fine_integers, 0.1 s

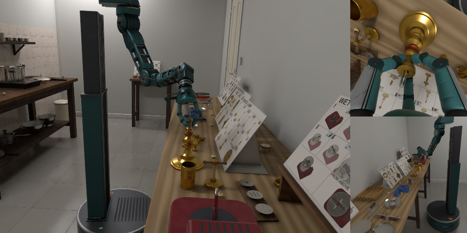R 376 -465 201, 13 -15 -98, 24 96 -12, 14, tips 0 -14 152, 13 7 152, -15 8 152. Base. Camera 194 -1569 535, 10 96 -26, 99 -10 4
37607,-46501,20080,3446,29645,-2015,1386,0,-1422,15206,1275,736,15181,-1451,838,15194,0,0,0

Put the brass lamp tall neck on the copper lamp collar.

37525,-46466,19061,3440,29625,-2038,1213,-300,1080,13705,-1139,-172,13763,1594,-1659,12400,-23,0,3
